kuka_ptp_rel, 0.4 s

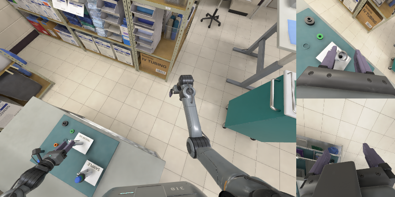R joints 17 0 0 82 3 -98 -3, 529 -252 142, 0 0 -100, 0 -100 0, 94. L joints -43 13 54 111 -65 -10 -138, 233 497 177, 68 -15 -71, 2 -97 23, 49. Torso joints 652. Base. Camera 216 -4 909, 36 -3 -93, -7 -100 0

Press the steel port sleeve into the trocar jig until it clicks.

L: PTP_REL {A1 -2.38, A2 13.47, A3 -5.72, A4 6.14, A5 -5.56, A6 -14.52, A7 42.22}
